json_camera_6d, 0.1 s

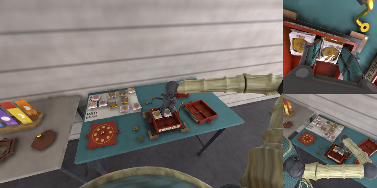R 193 133 816, 0 75 67, 98 -15 16, 61. Base. Head -10 41. Camera 694, 0 -75 -66
{"arm": {"position": [0.193, 0.133, 0.816], "rotation": [-0.221, -0.648, 0.729, 0.975, -0.151, 0.162], "gripper": 0.061}, "base": [0.000, 0.000, 0.000], "head": [-0.174, 0.722]}

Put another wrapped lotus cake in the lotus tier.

{"arm": {"position": [0.191, 0.130, 0.815], "rotation": [-0.222, -0.650, 0.727, 0.973, -0.197, 0.120], "gripper": 0.061}, "base": [0.000, 0.000, 0.000], "head": [-0.171, 0.722]}
